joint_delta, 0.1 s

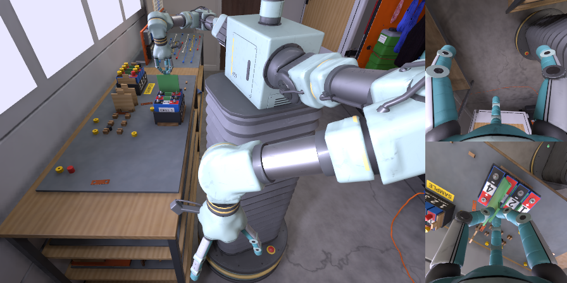R joints 123 96 -120 128 -144 131 95, 271 -499 261, -8 -17 -98, 34 92 -19, 0, tips 0 -11 146, 5 4 145, -5 4 145. L joints -24 114 2 126 -104 68 -68, 334 418 234, 0 0 -100, 0 -100 0, 142, tips 0 82 147, 71 -41 147, -71 -41 147. Torso joints 465. Base. Camera 438 640 729, -27 -72 -64, -94 34 1

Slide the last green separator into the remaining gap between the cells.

R491540528473529474456518t500520488i476486481m523486480 L501500500500500500500500 B500500500
